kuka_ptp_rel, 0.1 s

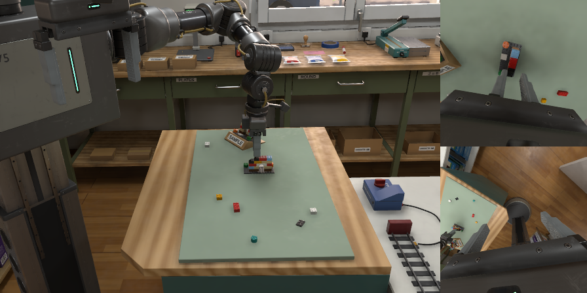R joints 154 0 -127 94 -46 61 -173, 453 -41 1363, 0 0 -100, 0 -100 0, 110. L joints 88 95 -110 122 -71 -11 -22, 262 545 952, 0 0 -100, 68 -73 0, 28. Torso joints 843. Base. Camera 970 -316 1545, -63 63 -46, 72 70 -3

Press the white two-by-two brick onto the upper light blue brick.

R: PTP_REL {A1 0.05, A2 0.07, A3 0.05, A4 0.11, A5 0.00, A6 -0.04, A7 0.04}
L: PTP_REL {A1 -0.23, A2 -2.97, A3 0.61, A4 -1.78, A5 -0.06, A6 0.64, A7 1.32}
